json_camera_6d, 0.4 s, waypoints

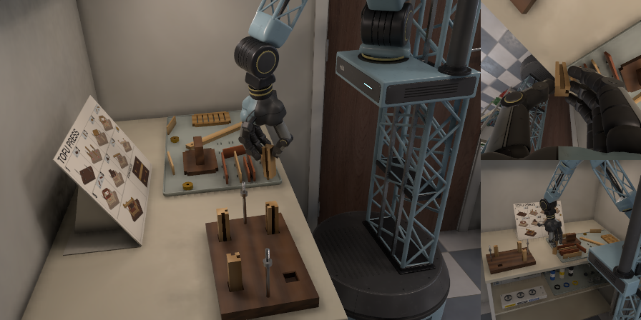R 79 -31 1180, 15 77 62, -85 -22 48, 22, tips 0 -23 176, 30 21 178, 0 23 178, -30 21 178. Camera 687, -4 -88 -48
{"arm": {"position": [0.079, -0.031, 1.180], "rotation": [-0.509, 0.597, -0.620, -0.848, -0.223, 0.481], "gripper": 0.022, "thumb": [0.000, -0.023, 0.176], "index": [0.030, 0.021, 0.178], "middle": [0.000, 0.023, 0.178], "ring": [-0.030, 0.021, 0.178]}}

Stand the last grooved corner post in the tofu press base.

{"arm": {"position": [0.114, 0.036, 1.051], "rotation": [-0.736, 0.515, -0.440, -0.645, -0.335, 0.686], "gripper": 0.007, "thumb": [0.000, -0.020, 0.175], "index": [0.030, 0.022, 0.178], "middle": [0.000, 0.019, 0.177], "ring": [-0.030, 0.022, 0.178]}}
